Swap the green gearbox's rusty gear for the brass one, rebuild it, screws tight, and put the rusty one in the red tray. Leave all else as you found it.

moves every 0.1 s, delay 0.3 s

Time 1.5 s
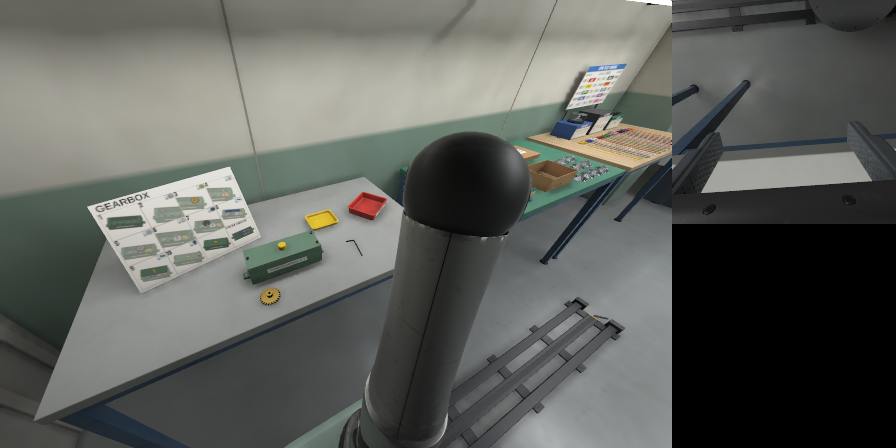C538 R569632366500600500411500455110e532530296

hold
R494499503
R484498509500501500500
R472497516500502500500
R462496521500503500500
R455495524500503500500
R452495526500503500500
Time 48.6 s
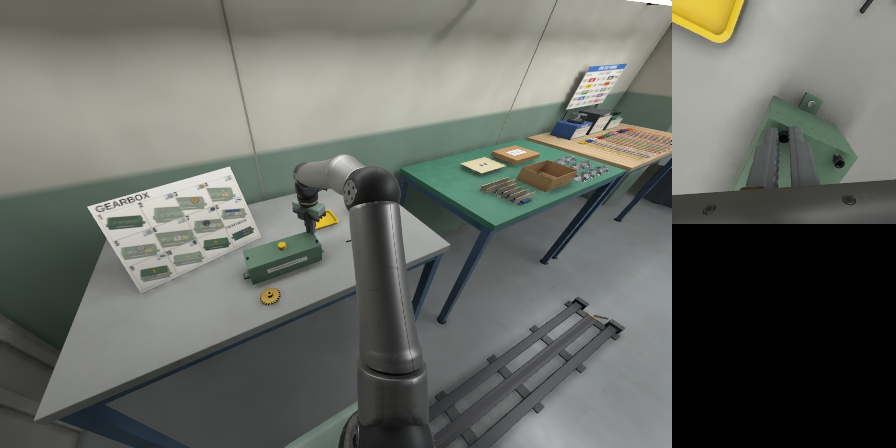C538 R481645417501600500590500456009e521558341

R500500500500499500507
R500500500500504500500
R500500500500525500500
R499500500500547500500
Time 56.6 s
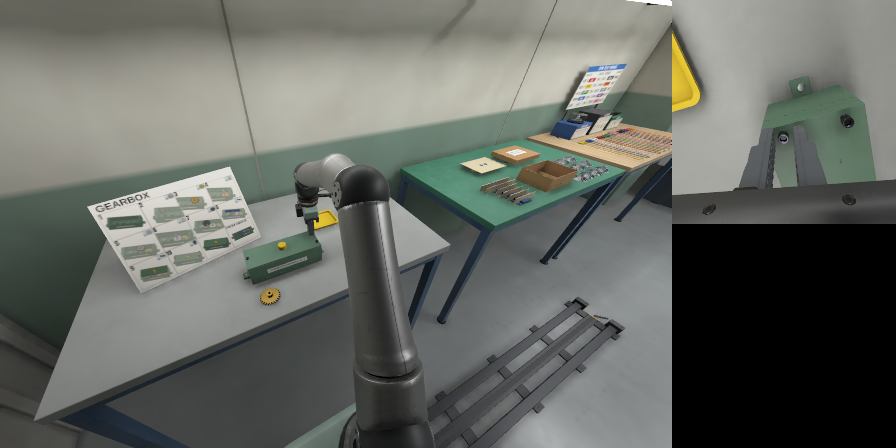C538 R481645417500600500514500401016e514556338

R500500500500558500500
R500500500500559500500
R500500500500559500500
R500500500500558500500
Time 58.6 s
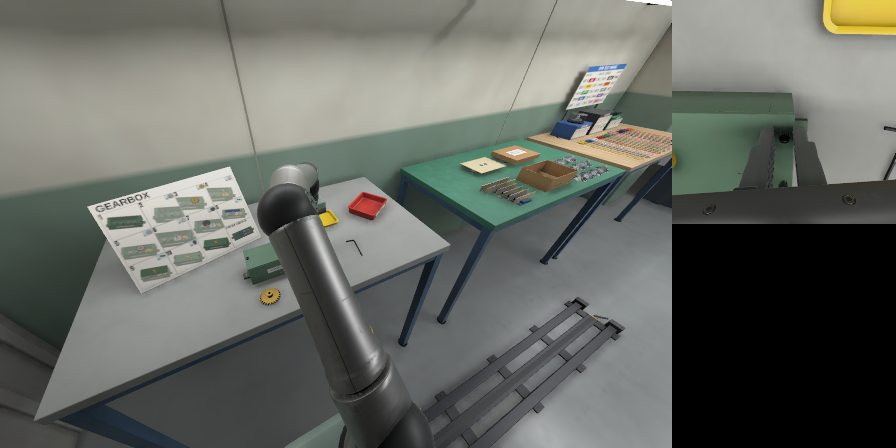C538 R481644417500600500586500551016e484560330

hold
hold
hold
hold
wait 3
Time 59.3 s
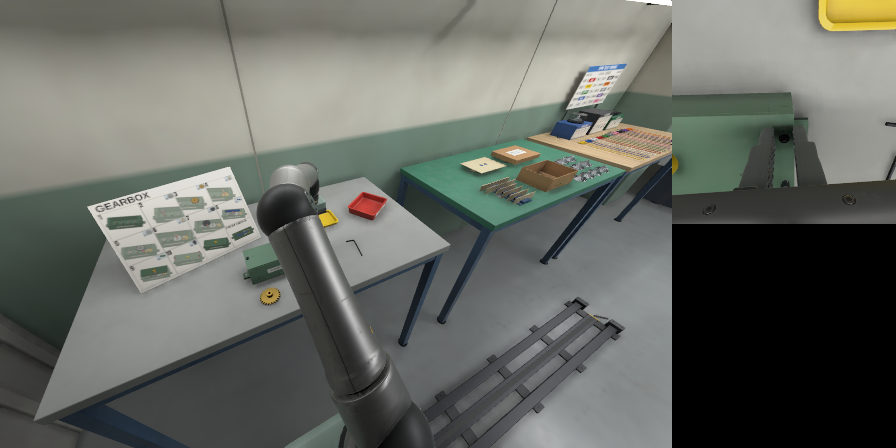C538 R481644417500600500587500550016e484560330

R500500500500496500500
R500500500500475500500
R500500500500453500500
R500500500500444500500
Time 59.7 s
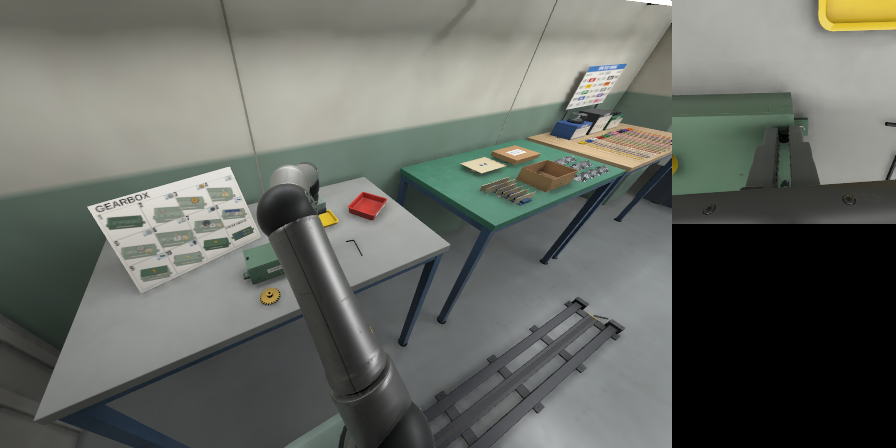C538 R481644417500600500586500551009e484560330

R500500500500442500500
R499500500500441500500
R499500500500441500500
R499500499500442501500
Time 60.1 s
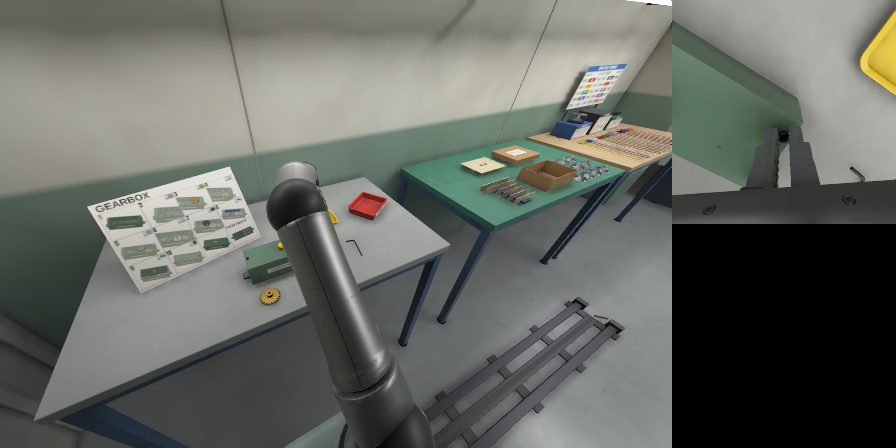C538 R481644417500600500534500594009e488558331

R500500499499442501500
R500500499499441500500
R500500499500442500500
R500500499500442500500
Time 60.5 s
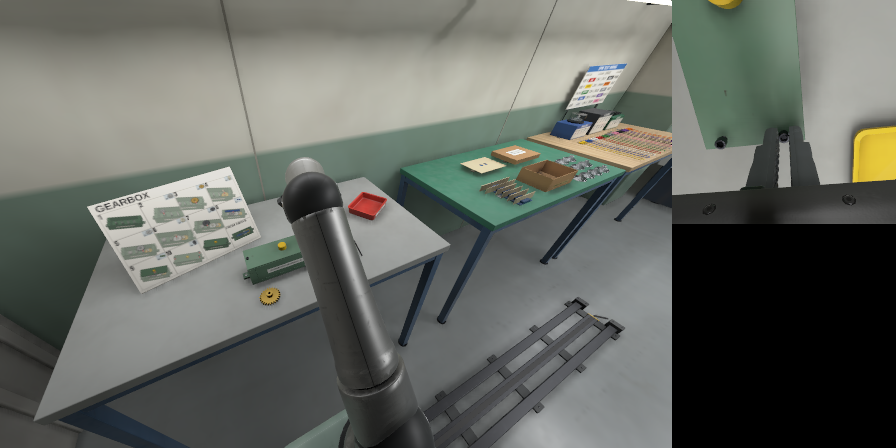C538 R481644417500600501447500585009e494556332

R500500499499442500500
R500500499499442500500
R500500499499441500500
R500500499500441500500
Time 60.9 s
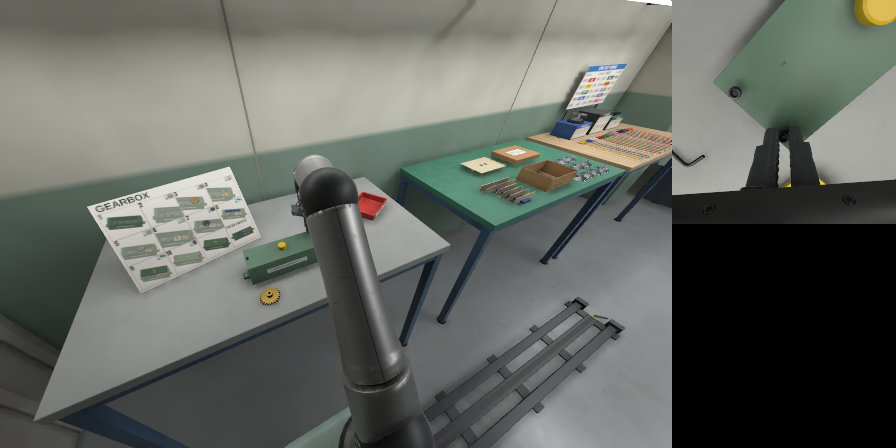C538 R481644417500600501401500512009e501555333

R500500499500442500500
R500500499500442500500
R500500499500442500500
R500500499500441500500
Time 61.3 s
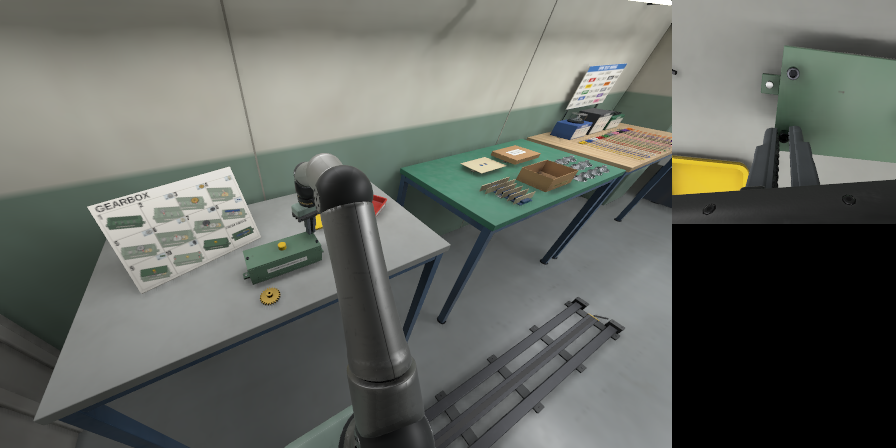C538 R481644417500600500429500429009e507555335

R500500499500441499500
R500500500500442499500
R500500500499442500500
R500500500499442500500
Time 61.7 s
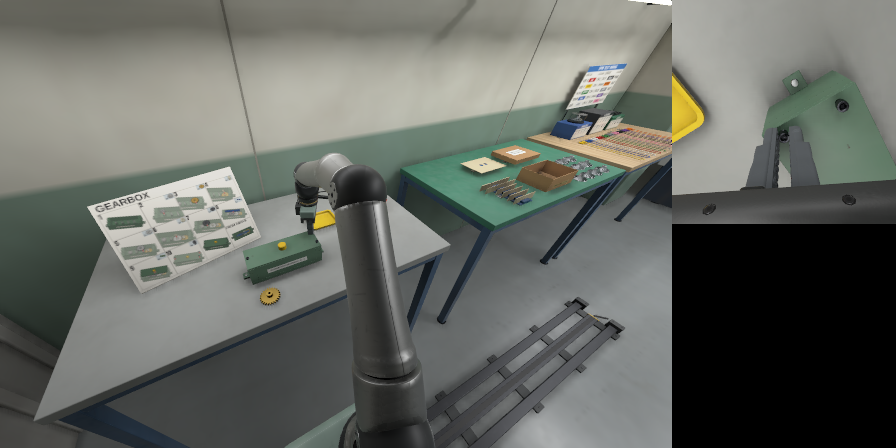C538 R481644417500600501511501401009e513555337

R500500500500442500500
R500500500500441501500
R500500500500446501500
R500500500500467500500
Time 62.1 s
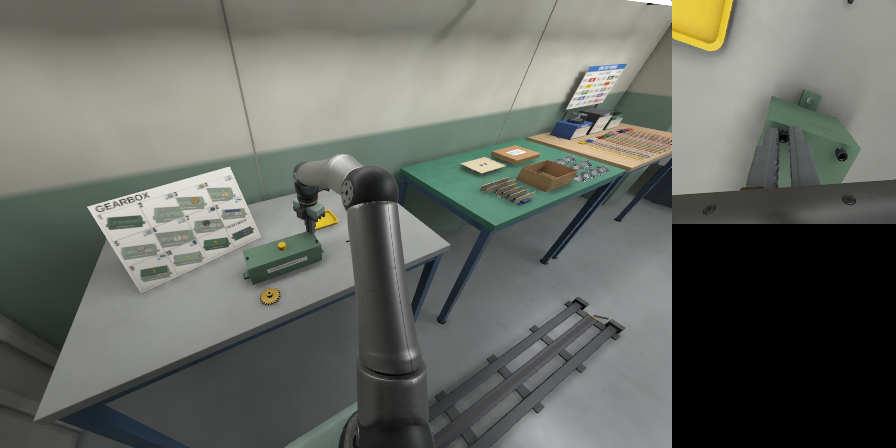C538 R481644417501600500584500446009e519557340

R500500500500489500510
R500500500500498500507
hold
hold
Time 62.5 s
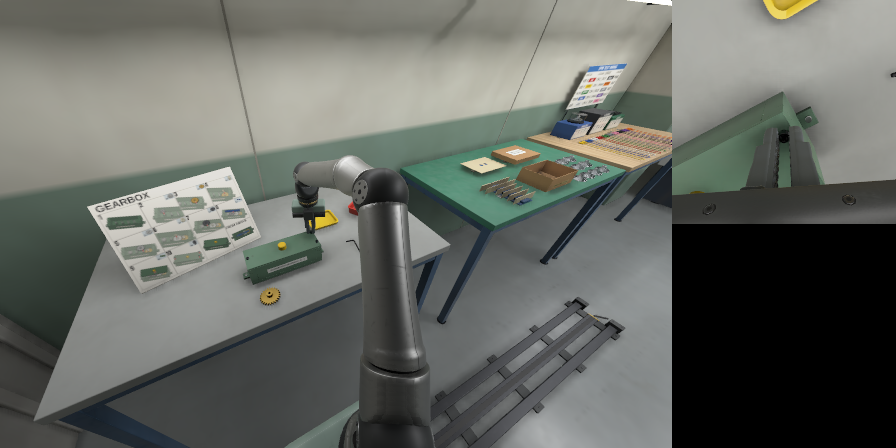C538 R481644417500600500600500507009e524559342

R500501500500505500500
R500501500500525500500
R500500500500547500500
R499499500500556500500
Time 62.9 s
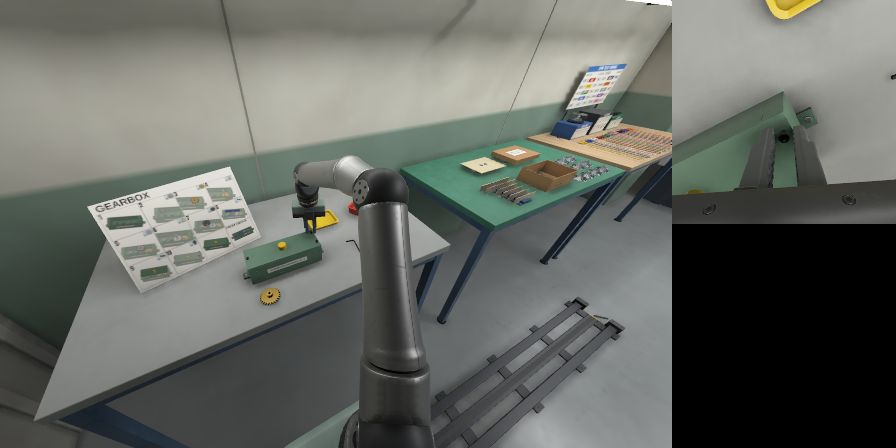C538 R481644417500600500600500506016e524559342

R500500500500558500500
R500500500500558500500
R500500500500558500500
R500500500500559500500
